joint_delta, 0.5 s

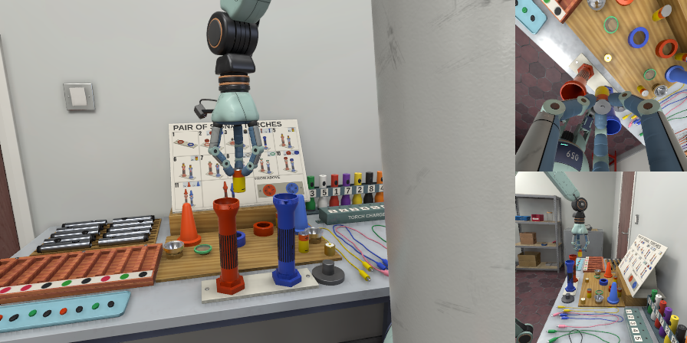R joints -9 18 111 -2 42 98, 431 69 238, 1 0 -100, 4 -100 0, 20, tips 0 -16 146, 17 10 146, -16 9 146. Torso joints 272. Base. Camera -134 303 351, 88 -43 -19, -45 -89 -3

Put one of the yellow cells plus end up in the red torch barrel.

R440463550491490567485t500512494i484491491m515492491 B500500500
